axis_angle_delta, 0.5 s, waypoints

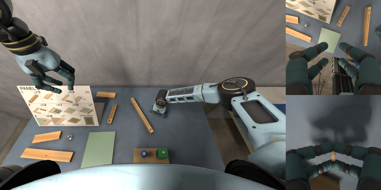R 442 -111 24, 0 0 -100, -42 -91 0, 0, tips 19 -5 108, 19 6 108, -19 6 108, -19 -6 108. L 357 273 450, 0 0 -100, 35 -94 0, 20, tips 19 18 131, 19 -18 131, -19 -18 131, -19 18 131. Base. Head 0 55. Camera 126 1 721, 57 0 -82, 0 -100 0

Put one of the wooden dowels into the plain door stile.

right position: -0.4 2.1 10.0; rotation: 0.77 0.14 -0.62 1.6; gripper: 0.0; thumb: 0.0 0.2 -0.1; index: 0.0 -0.3 -0.2; middle: 0.0 -0.2 -0.1; ring: 0.0 0.3 -0.2
left position: 2.2 -8.0 -1.4; rotation: -0.60 0.22 0.77 31.0; thumb: 0.0 0.0 0.0; index: 0.0 0.0 0.0; middle: 0.0 -0.1 0.0; ring: 0.0 0.1 0.0
base: 0.0 0.0 0.0
head: 0.2 0.0
